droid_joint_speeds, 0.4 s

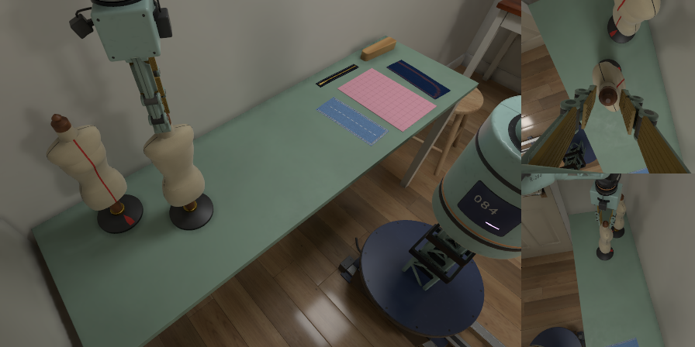R joints 41 40 87 0 53 166, 672 -565 393, 0 0 -100, -47 -89 0, 46. Torso joints 221. Camera 838 -38 858, -39 -47 -80, -77 64 0

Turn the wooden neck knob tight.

[0.00, 0.00, 0.00, 0.00, 0.00, -0.62, 0.74, 0.000]
